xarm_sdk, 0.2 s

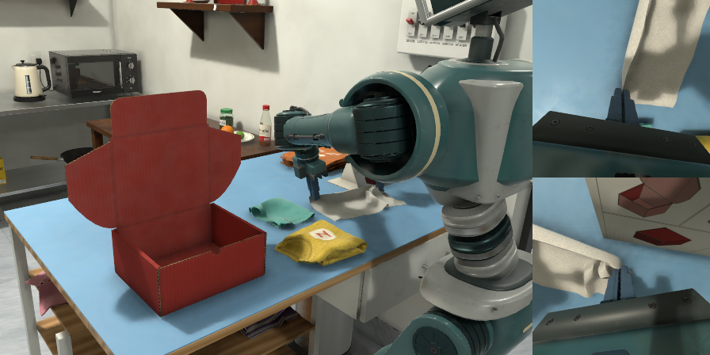R 462 -340 33, -1 0 -100, 39 -92 0, 2. L 525 -115 35, -6 -25 -97, -98 18 1, 2. Base. Camera -428 869 570, 72 -60 -33, -63 -78 3
right.set_servo_cartesian([462.3, -340.1, 33.3, 179.9, 0.5, 23.0])
right.set_gripper_position(16)
left.set_servo_cartesian([525.0, -114.7, 35.4, 179.1, -14.8, -100.4])
left.set_gripper_position(16)
base.move(0.0, 0.0, 0.0)

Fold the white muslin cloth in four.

right.set_servo_cartesian([467.6, -341.7, 28.3, 178.7, -1.7, 22.5])
right.set_gripper_position(2)
left.set_servo_cartesian([531.6, -116.4, 30.4, 180.1, -14.8, -100.4])
left.set_gripper_position(0)
base.move(-0.1, 0.0, 0.0)
